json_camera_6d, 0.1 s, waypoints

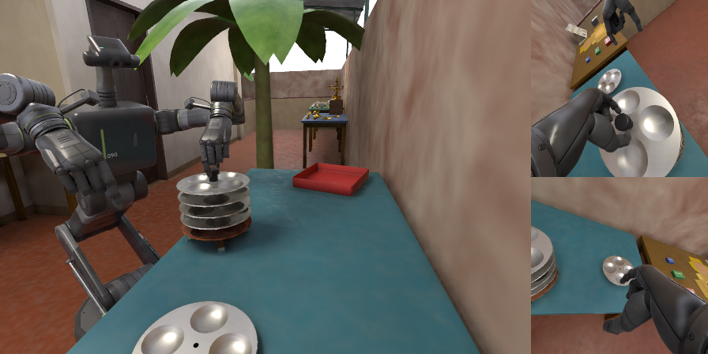R -314 37 547, 15 88 45, 81 15 -57, 56, tips 15 -2 124, 15 95 125, 6 44 74, -10 40 66, -22 39 59. L -144 -21 768, 2 95 31, 15 -30 94, 26, tips 15 -18 124, 15 -75 125, 6 -43 74, -10 -39 65, -22 -39 58. Base. Camera 407, -3 -95 -30
{"right": {"position": [-0.314, 0.037, 0.547], "rotation": [0.572, -0.446, 0.688, 0.806, 0.154, -0.571], "gripper": 0.056, "thumb": [0.015, -0.002, 0.124], "index": [0.015, 0.095, 0.125], "middle": [0.006, 0.044, 0.074], "ring": [-0.010, 0.040, 0.066], "little": [-0.022, 0.039, 0.059]}, "left": {"position": [-0.144, -0.021, 0.768], "rotation": [-0.988, -0.025, 0.153, 0.153, -0.305, 0.940], "gripper": 0.026, "thumb": [0.015, -0.018, 0.124], "index": [0.015, -0.075, 0.125], "middle": [0.006, -0.043, 0.074], "ring": [-0.010, -0.039, 0.065], "little": [-0.022, -0.039, 0.058]}, "base": [0.000, 0.000, 0.000]}

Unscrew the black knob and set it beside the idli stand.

{"right": {"position": [-0.314, 0.037, 0.547], "rotation": [0.575, -0.437, 0.692, 0.806, 0.156, -0.571], "gripper": 0.056, "thumb": [0.015, -0.002, 0.124], "index": [0.015, 0.094, 0.125], "middle": [0.006, 0.044, 0.074], "ring": [-0.010, 0.040, 0.066], "little": [-0.021, 0.039, 0.059]}, "left": {"position": [-0.143, -0.021, 0.767], "rotation": [-0.910, -0.105, 0.401, 0.414, -0.283, 0.865], "gripper": 0.027, "thumb": [0.015, -0.018, 0.124], "index": [0.015, -0.074, 0.125], "middle": [0.006, -0.043, 0.073], "ring": [-0.010, -0.039, 0.065], "little": [-0.021, -0.040, 0.059]}, "base": [0.000, 0.000, 0.000]}
